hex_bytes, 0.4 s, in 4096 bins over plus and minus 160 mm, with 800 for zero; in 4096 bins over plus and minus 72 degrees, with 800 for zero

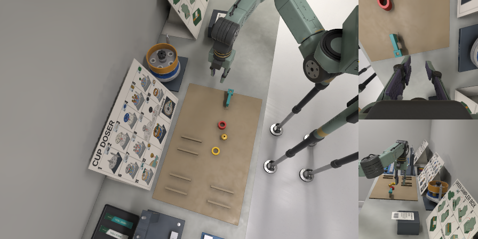R 105 826 540, -1 100 1, -88 -1 48, 35. Base. Camera 961, -6 92 38, 100 7 0

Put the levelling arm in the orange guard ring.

85C52D9EB7FA808706B50800800800
